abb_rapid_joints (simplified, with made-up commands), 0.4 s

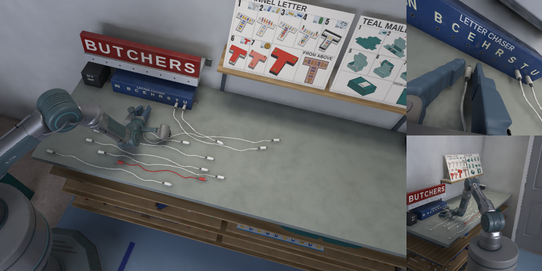R joints 46 62 92 129 52 11, 666 -433 21, 93 -9 -35, -3 -99 17, 20. Torso joints 167. Base. Camera -294 -729 1255, 57 1 -82, 12 -99 7
MoveAbsJ [45.8,62.4,91.9,129.0,51.7,11.0], v10, fine, tool0;
g_MoveTo 19.9;
Set_torso [167.3];
Set_base [0.0,0.0,0.0];

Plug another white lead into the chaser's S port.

MoveAbsJ [45.8,62.5,91.9,129.0,51.3,10.6], v10, fine, tool0;
g_MoveTo 0.0;
Set_base [0.0,0.1,0.0];
